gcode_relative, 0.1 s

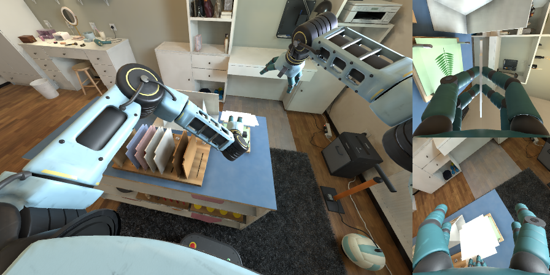R 733 -100 1156, 62 4 -79, -33 -89 -30, 112, tips 19 -66 131, 19 66 131, -19 66 131, -19 -66 131. L 607 33 980, 92 10 -39, 38 3 92, 0, tips 18 6 130, 19 -7 131, -19 -7 131, -19 6 130. Base. Head 17 50. Camera 130 22 1424, 62 19 -76, 29 -96 0

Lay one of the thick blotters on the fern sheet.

T2 G91 G1 X-0.1 Y0.3 Z-0.7
